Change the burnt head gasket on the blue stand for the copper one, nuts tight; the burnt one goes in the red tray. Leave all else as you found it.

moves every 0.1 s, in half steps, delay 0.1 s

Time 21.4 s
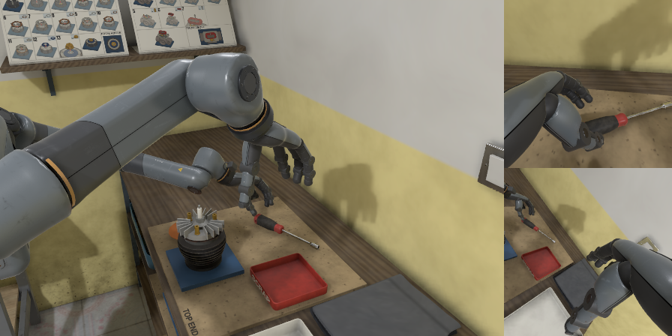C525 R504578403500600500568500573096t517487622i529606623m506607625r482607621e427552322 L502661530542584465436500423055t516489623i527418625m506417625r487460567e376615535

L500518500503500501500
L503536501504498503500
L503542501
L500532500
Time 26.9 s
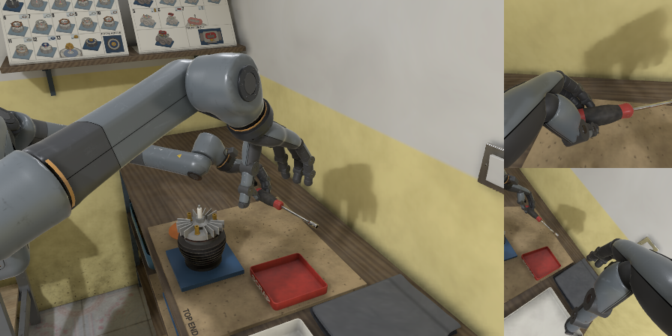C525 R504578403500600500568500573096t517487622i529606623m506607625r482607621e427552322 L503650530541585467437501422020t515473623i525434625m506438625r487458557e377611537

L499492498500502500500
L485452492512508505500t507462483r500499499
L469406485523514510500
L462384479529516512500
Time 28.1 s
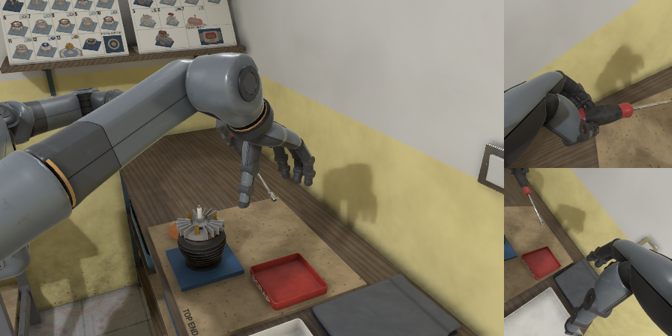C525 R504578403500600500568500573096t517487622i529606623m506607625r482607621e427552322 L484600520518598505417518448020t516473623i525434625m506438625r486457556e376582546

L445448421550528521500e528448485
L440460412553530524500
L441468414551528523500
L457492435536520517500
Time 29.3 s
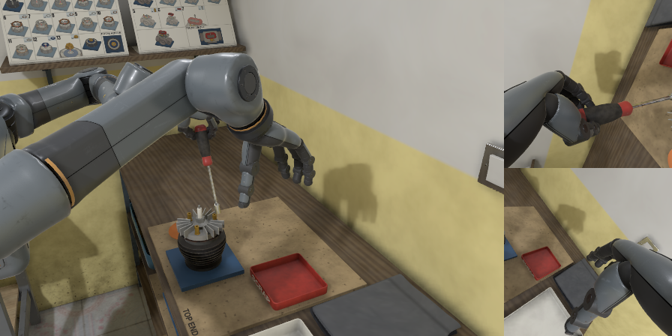C525 R504578403500600500568500573096t517487622i529606623m506607625r482607621e427551322 L465589496506584554402516486020t518473623i525434625m506438625r486457556e386569540

L490506519
L484508526
L484508526t505463484
L489506522
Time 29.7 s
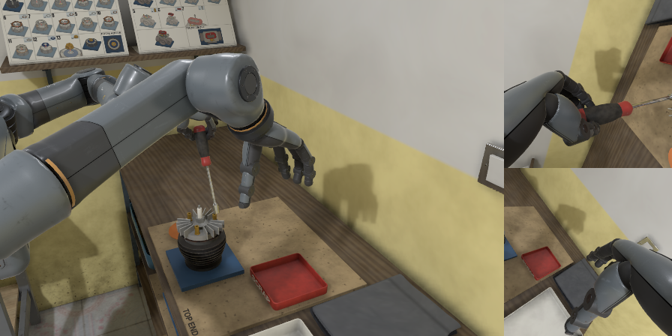C525 R504578403500600500568500573096t517487622i529606623m506607625r482607621e427551322 L463590500506584554402515486020t518473623i525434625m506438625r486457556e383570542

hold
hold
hold
hold
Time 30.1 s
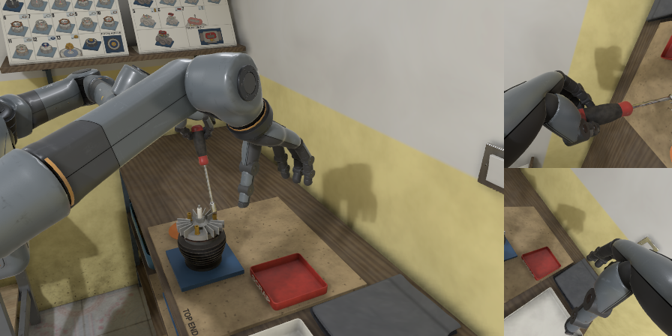C525 R504578403500600500568500573096t517487622i529606623m506607625r482607621e427551322 L462591502506584554402516486020t517473623i525434625m506438625r486457556e380571544

hold
L498504501
L498508501500502500500
L500510500
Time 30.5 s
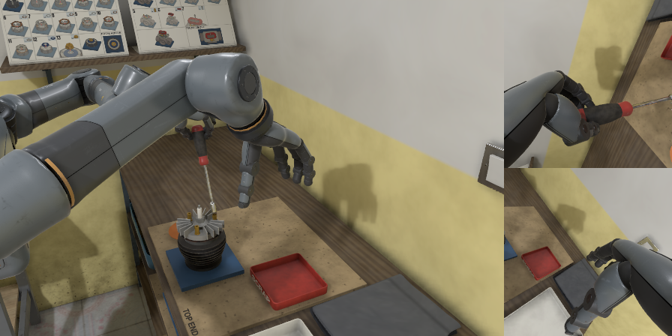C525 R504578403500600500568500573096t517487622i529606623m506607625r482607621e427551322 L462591502506584554402516486020t517473623i525434625m506438625r486457556e380571544

L499512498
L499512498
L500498500
hold
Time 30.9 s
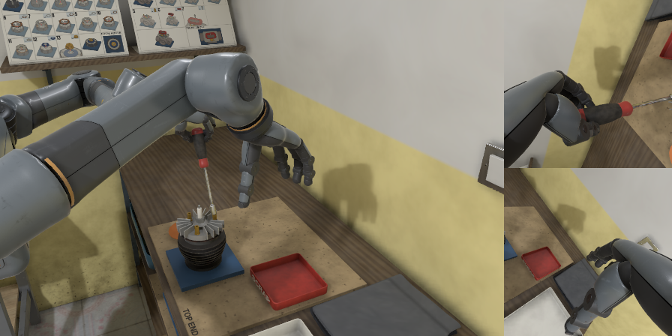C525 R504577403500600500568500573096t517487622i529606623m506607625r482607621e427551322 L461593503506584554402516487020t517473623i525434625m506438625r486457556e379572544

hold
hold
hold
L497500499
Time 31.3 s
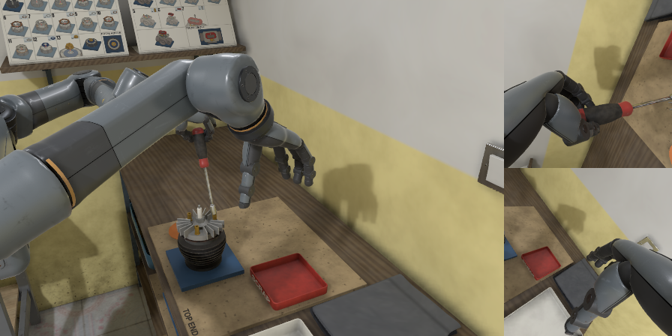C525 R504578403500600500568500573096t517487622i529606623m506607625r482607621e427552322 L462593502506584554402515487020t517473623i525434625m506438625r486457556e379571544

L499500498t504463484m500521488
L510498497500500504500
L520496496500502509500
L518494491
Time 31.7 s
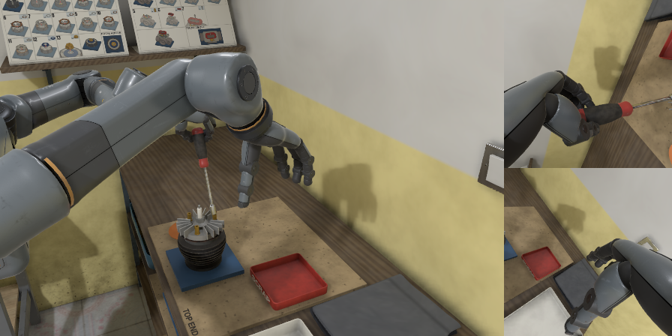C525 R504577403500600500568500573096t517487622i529606623m506607625r482607621e427551322 L462593502505584554402514487020t517473623i525434625m506438625r486457556e380571544

L509494486
L503496492
L502500499
hold
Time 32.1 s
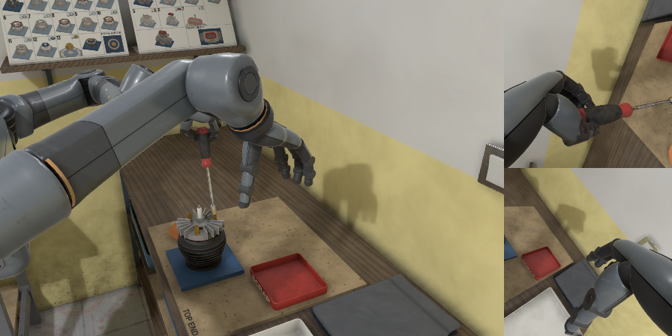C525 R504578403500600500568500573096t517487622i529606623m506607625r482607621e427551322 L465592500503584554401512488020t516473623i525434625m506438625r486457556e384571542

L500502496501500502500
L508498477510500506500
L519496458522498511500
L524498447526486516500e577452432
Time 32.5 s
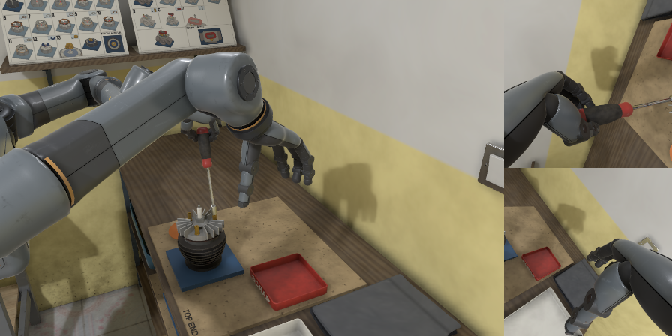C525 R504577404500600500568500573096t517487622i529606623m506607625r482607621e427551322 L466591499502582557401511488020t516473623i525434625m506438625r486457556e386570540

L527502445525480518500e573432421
L521506446528512515500e534420444
L513510452526546511500e498438479
L503512476515540508500e488472502
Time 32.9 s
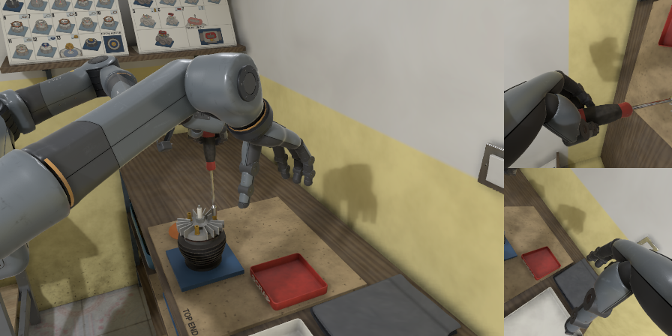C525 R504578403500600500569500573096t517487622i529606623m506607625r482607621e427551322 L471590488492568573401504486020t516473623i525434625m506438625r486457556e399557526

L498512496
hold
hold
L502506499499502503500
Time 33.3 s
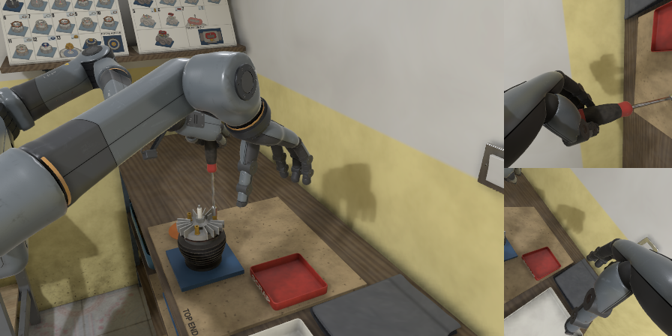C525 R503577403500600500568500573096t517487622i529606623m506607625r482607621e427551322 L471590485504562578400502503020t516473623i525434625m506438625r486457556e398553526

L500504500499500503500
L502502504499486503500e510486481
L503502505498470501500e519472463
L505502502498464501500e523470454
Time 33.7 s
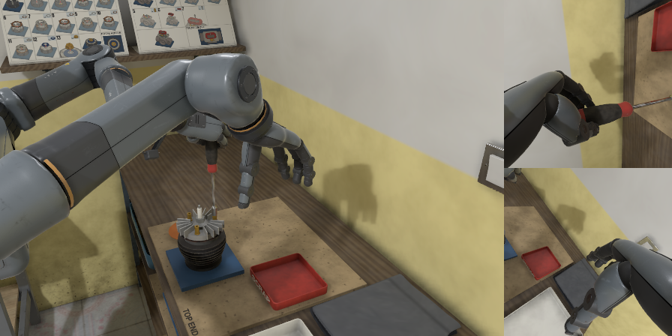C525 R504578403500600500569500573096t517487622i529606623m506607625r482607621e427551322 L471590485501562578400501500020t516473623i525434625m506438625r486457556e399552524

L505498497500462500500e523470449
L503498496500462500500e522472448
L502498499500464500500e520476449
L505498502500464500500e518480448
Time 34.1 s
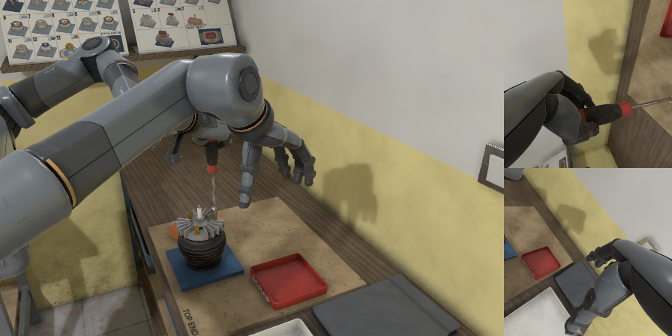C525 R504578403500600500568500573096t517487622i529606623m506607625r482607621e427551322 L472590485479563575404501472020t516473623i525434625m506438625r486457556e404545514

L506498503500464500500e518484448
L505498502501464502500e517490450
L505498502501464502500e513486448
L504498503500464500500t506463485i498523491e509480443
